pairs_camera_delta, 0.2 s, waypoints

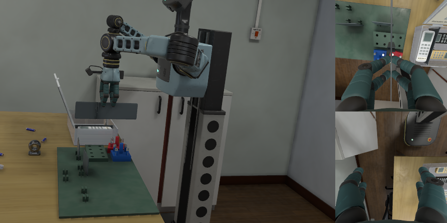R -295 -252 2062, -10 97 23, 29 25 -92, 112, tips 19 -66 131, 19 66 131, -19 66 131, -19 -66 131. L -221 -33 1448, -11 97 21, -36 -24 90, 0, tips 19 7 131, 19 -6 131, -19 -6 130, -19 7 130. Base. Camera 525, 10 -97 -23

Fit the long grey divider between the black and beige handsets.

R: position x=+0 y=+0 z=+0 thumb thumb_x=+0 thumb_y=+0 thumb_z=+0 index index_x=+0 index_y=+0 index_z=+0 middle middle_x=+0 middle_y=+0 middle_z=+0 ring ring_x=+0 ring_y=+0 ring_z=+0 | L: position x=-21 y=-18 z=+69 rotation rx=-2.0 ry=+23.9 rz=+5.0 thumb thumb_x=+0 thumb_y=-17 thumb_z=-9 index index_x=+0 index_y=+26 index_z=-16 middle middle_x=+0 middle_y=+23 middle_z=-14 ring ring_x=+0 ring_y=-23 ring_z=-14 | base forward=+0 left=+0 turn_left=+0.0
